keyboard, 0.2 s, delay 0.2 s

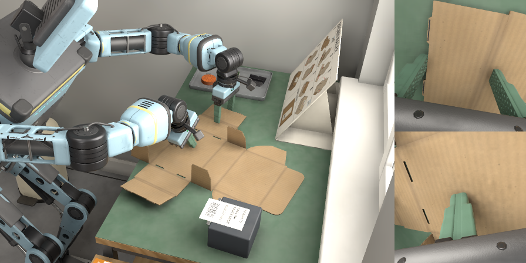R 2 1030 1242, 30 89 33, -47 44 -77, 0. L 111 1031 1410, -3 100 -4, -54 -5 -84, 81. Base. Camera 1046, 1 62 78, 100 -2 0

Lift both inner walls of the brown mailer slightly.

L> a1 r10 s3 k2 j2 x1
